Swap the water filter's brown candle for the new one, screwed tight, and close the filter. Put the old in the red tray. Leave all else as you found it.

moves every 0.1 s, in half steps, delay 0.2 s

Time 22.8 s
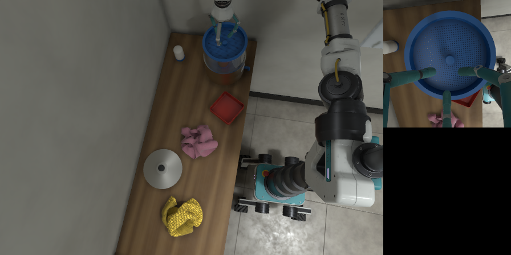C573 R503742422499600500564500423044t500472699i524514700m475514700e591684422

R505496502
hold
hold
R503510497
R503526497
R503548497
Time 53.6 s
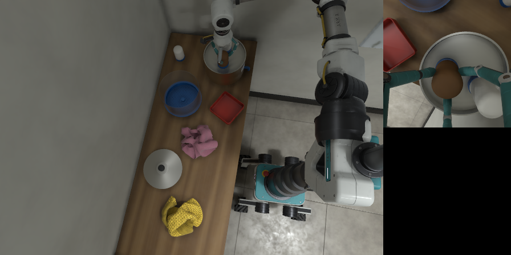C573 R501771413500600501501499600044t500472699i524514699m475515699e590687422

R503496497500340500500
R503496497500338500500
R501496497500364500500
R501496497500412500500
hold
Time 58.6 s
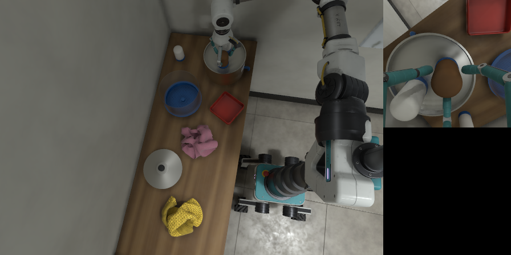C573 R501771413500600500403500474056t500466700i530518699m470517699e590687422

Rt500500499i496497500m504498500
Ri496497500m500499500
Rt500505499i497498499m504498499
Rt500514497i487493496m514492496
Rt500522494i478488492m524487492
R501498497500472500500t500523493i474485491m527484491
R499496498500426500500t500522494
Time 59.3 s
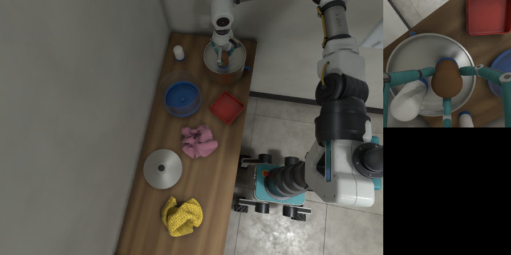C573 R502771413500600500403500474045t500472699i525515699m474515699e590687422

R499496498500382500500
R498496496500354500500
R500496496502344499500m526485491
R500496496500340500500
R500496496500338500500
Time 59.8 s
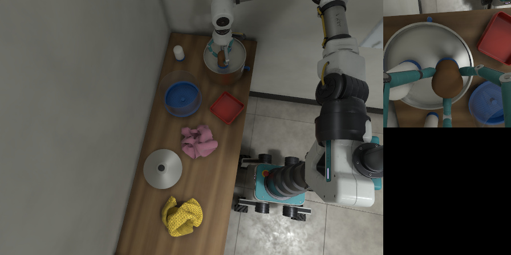C573 R502771413500600500446500416044t500472699i525515699m475515699e590688422

R500496496500338500500
R500496496500338500500
R500496496500338500500
R501496497500338500500
R501496497500338500500
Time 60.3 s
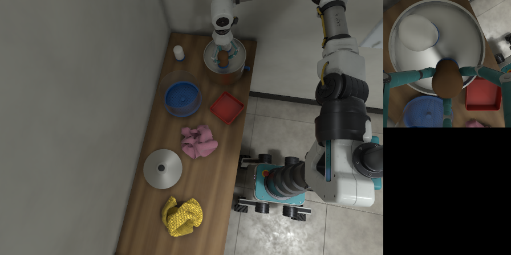C573 R501771413500600500552500415044t500472699i525515699m475515699e589688422

R501496497500338500500
R501496497500338500500
R503496497500338500500
R503496497501338502500
R503496497501338502500
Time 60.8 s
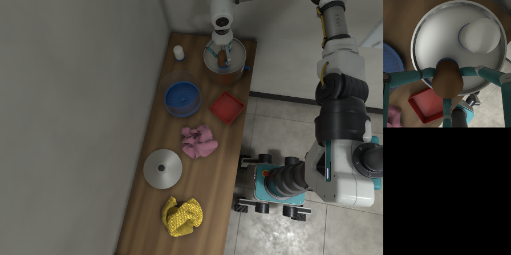C573 R501771413501600500599499510044t500472699i525515699m475515699e589688422

R501496497500340500500
R501496497500340500500
R501496497500338500500
R501496497500338500500
R501496497500338500500
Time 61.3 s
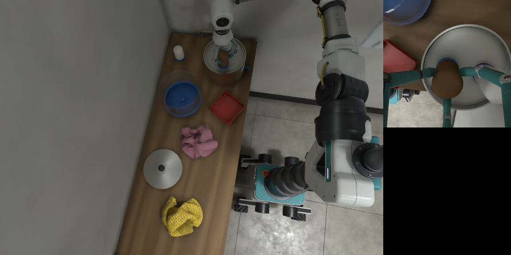C573 R501770413500600500534500594044t500472699i524515699m474514699e590687422

R501496497500338500500
R501496497500338500500
R501496497500338500500t500520495i475484491m528486491
R499496498500338500500
R499496498500366500500
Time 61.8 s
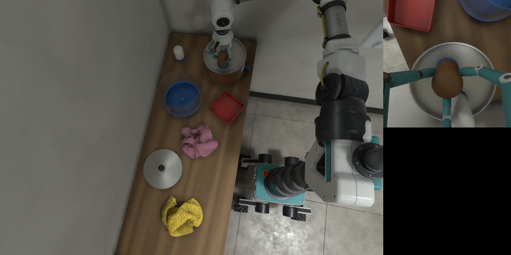C573 R502770413500600500430500572044t500472699i524515699m475514699e590687422

R499496498500414500500
R499496498500458500500
hold
hold
hold
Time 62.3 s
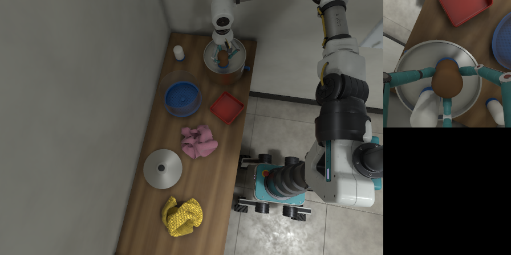C573 R502770413500600500402500520044t500472699i525514699m475515699e590687422

hold
Rt500516497i480489494m520489494
R501498497500502500500t500505499i493496498m507496498
R501498497500506500500t500499500i501500500m499500500
R501498497500516500500i501501500m499501500
R500498496500550500500t500499500i501501500m498501500
R500498496500586500500t500498500i501502500m498501500
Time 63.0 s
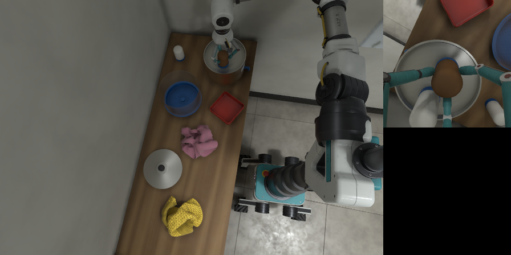C573 R502770413500600500402500522048t500469699i527514699m474515699e590687422

R500496496501614502500t500497500i502502500m497501500
R501496497501628502500m498501500
R503496497500632500500
R503498497500634500500t500499500i501501500m499501500
R501498497500634500500
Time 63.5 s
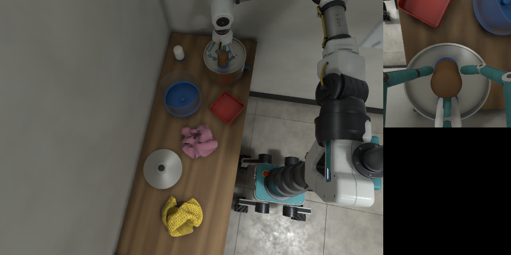C573 R501770413500600500442500581054t500466699i529516699m471517699e590687422

R501498497500634500500
R501496497500634500500
R501496497500628500500
R501498497500592500500
R503498497500552500500
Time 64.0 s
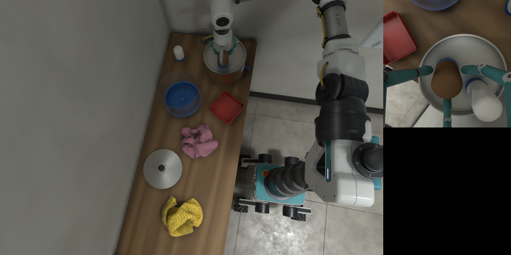C573 R501770413500600500530500595056t500466699i530517699m470518699e589688422

hold
hold
hold
hold
Rt500505500i496498500m504497500
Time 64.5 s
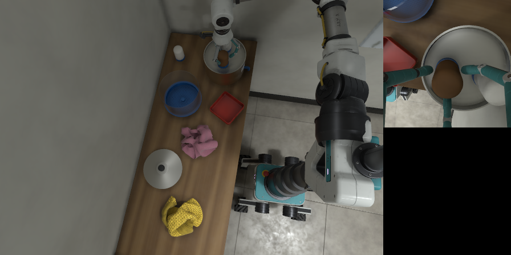C573 R501770413500600500551500586056t500466699i530517699m470518699e590687422

hold
Rt500505500
Rt500505500i496498500m499500500
Rt500503499m504498499
Rt500510497i487492496m515492496
R501498497t500518494i478487492m525486492
Rt500521494i474485491m527484491
R501496497500478500500
R501494497500438500500t500519495
R501494497500400500500i476485492
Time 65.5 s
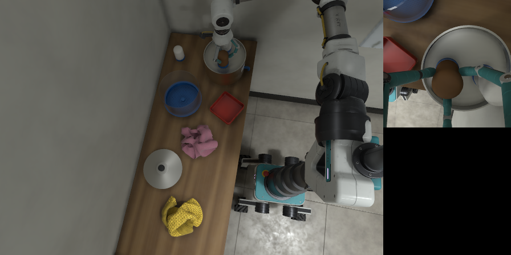C573 R501770413500600500550500586045t500472698i525515699m474515699e589688422

R501492497500376500500
R501492497501368502500
R501492497501364502500
R501490497500364500500
R501490497500362500500
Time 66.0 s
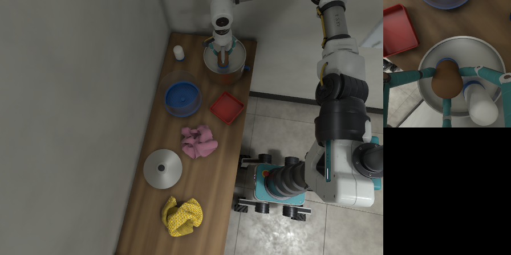C573 R501770413500600500481500598045t500472699i524515699m474514699e590687422

R501490497500362500500
R501488497500362500500
R501488497500386500500
R501492497500426500500
hold
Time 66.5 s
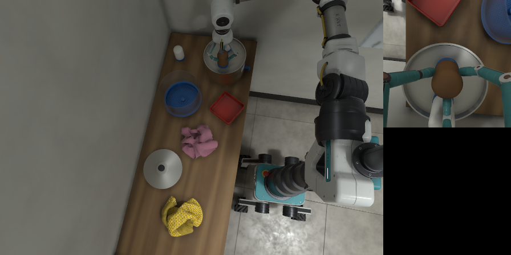C573 R501769413500600500409500542045t500472699i524514699m474515699e590687422

hold
hold
hold
R501488497
R501480497
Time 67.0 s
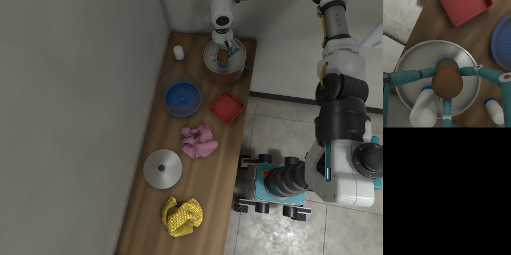C573 R501769413500600500402500520045t500472699i524514699m474515699e590687422

R501468497
R501460493
R503448483
R506440464500496500500
R508456430500494500500
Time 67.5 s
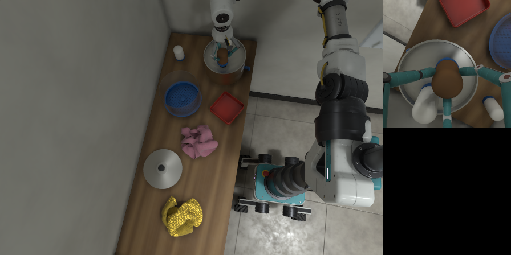C573 R501764412500600500402500520045t500472699i524514699m474515699e590686422

R511482398500490500500
R512514378500488500500
R510532372500486500500
R511550376500486500500
R510566383500486500500
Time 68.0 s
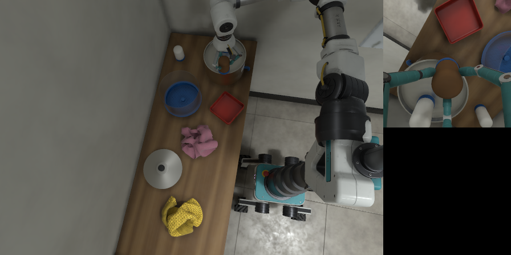C573 R503761394500600500401500513045t500472699i524514699m474515699e587691422

R512580391499486498500
R511590398499486498500
R510590407500486500500
R508588417498488501500
R507576439
